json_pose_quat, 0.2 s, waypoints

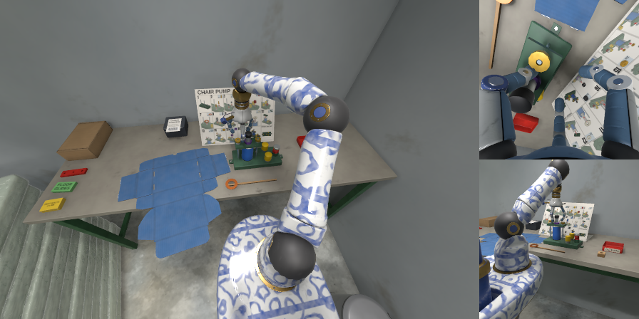R 577 33 162, 0 1 -100, 100 -5 0, 69, tips 0 -44 147, 36 21 146, -36 21 146. Base. Head -10 51. Camera 16 137 679, 61 -11 -78, -17 -99 0
{"arm": {"position": [0.577, 0.033, 0.162], "rotation": [0.002, -0.724, -0.690, -0.004], "gripper": 0.069, "thumb": [0.000, -0.044, 0.147], "index": [0.036, 0.021, 0.146], "middle": [-0.036, 0.021, 0.146]}, "base": [0.000, 0.000, 0.000], "head": [-0.171, 0.897]}

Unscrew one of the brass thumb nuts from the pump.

{"arm": {"position": [0.552, 0.043, 0.162], "rotation": [0.000, -0.723, -0.691, -0.004], "gripper": 0.064, "thumb": [0.000, -0.036, 0.146]}, "head": [-0.173, 0.894]}
